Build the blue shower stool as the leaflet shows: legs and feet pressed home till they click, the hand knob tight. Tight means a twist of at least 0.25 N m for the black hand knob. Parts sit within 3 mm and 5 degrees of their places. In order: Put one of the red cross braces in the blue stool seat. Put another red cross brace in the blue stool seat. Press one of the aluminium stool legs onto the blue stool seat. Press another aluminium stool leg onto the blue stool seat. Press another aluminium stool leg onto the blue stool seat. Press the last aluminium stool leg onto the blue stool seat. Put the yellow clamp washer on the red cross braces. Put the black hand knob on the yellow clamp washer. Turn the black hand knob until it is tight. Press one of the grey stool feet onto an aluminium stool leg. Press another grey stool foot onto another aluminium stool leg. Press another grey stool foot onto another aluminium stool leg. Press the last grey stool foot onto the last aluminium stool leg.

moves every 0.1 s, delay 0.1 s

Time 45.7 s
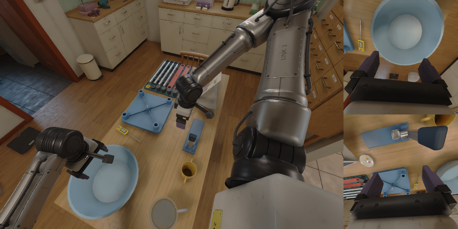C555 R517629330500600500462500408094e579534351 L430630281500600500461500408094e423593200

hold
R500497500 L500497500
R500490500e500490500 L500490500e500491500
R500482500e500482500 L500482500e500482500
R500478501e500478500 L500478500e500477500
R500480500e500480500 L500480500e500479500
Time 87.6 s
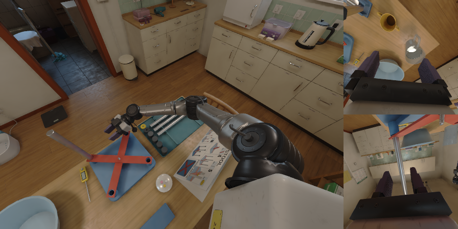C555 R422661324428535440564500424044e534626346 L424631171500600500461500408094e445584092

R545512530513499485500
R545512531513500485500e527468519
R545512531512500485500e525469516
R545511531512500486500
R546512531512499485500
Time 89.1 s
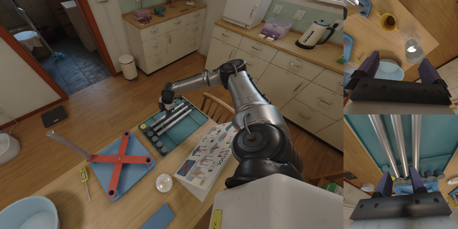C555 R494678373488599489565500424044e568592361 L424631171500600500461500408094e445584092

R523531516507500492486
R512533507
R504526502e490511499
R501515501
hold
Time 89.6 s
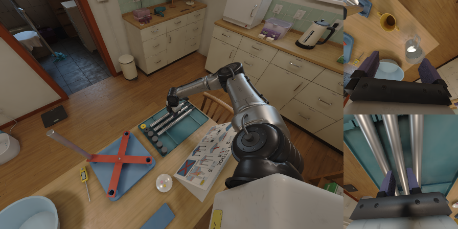C555 R505693381500600500565500424030e566597360 L424631171500600500461500408094e445584092

R499501500
hold
hold
hold
hold
R501507500
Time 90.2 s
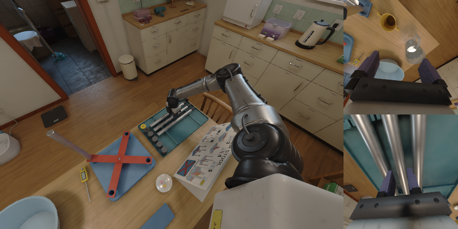C555 R505694381500600500565500424030e566597360 L424631171500600500461500408094e445584092

R501513499500499500500
R501515499
R500513500
R500511500
R500509500
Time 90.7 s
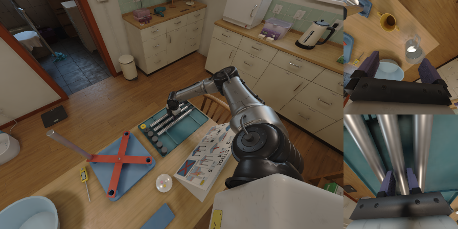C555 R505700381500600500566500425030e564600359 L424631171500600500461500408094e445584092

R500506500
R500502500
hold
R501500500500500500484
hold
hold
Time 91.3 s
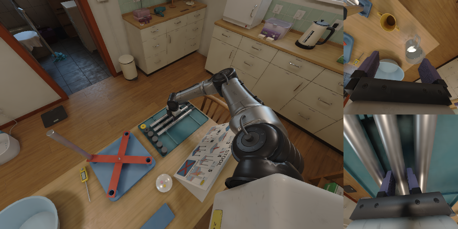C555 R505702380500600500566500425030e563602359 L424631171500600500461500408094e445584092

hold
hold
hold
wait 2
R497485496
R494471490498499502500
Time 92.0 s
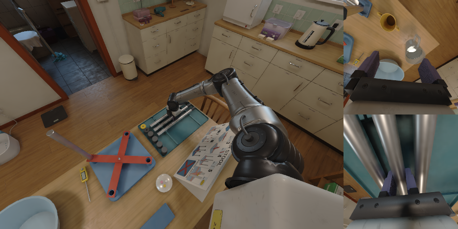C555 R505702380500600500566500425024e563602359 L424631171500600500461500408094e445584092

R486466477495498505500
R480470464493497507500
R475474455491496509500
R474474453490495510500
R475474454490495509500
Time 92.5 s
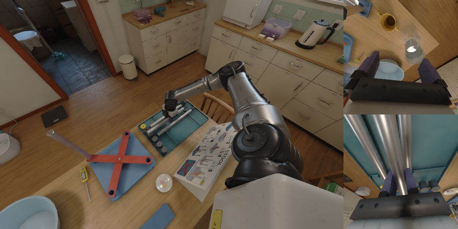C555 R496686364489599489569500428024e568595360 L424631170500600500461500408094e445584092

R475474454490496509500
R474474453490496510500
R474473454489495510500
R475472454489495510500
R475472454488495510500e491501501
